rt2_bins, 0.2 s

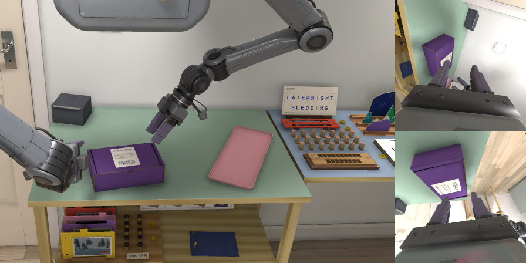R 140 -88 169, -8 57 -82, -99 -11 1, 50. L 28 133 185, 91 -24 -35, 37 4 93, 50. Base. Camera -1019 105 870, 83 -23 -50, -22 -97 8

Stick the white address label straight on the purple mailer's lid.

0 126 112 140 127 127 128 118 128 128 128 128 128 128 119 128 128 128
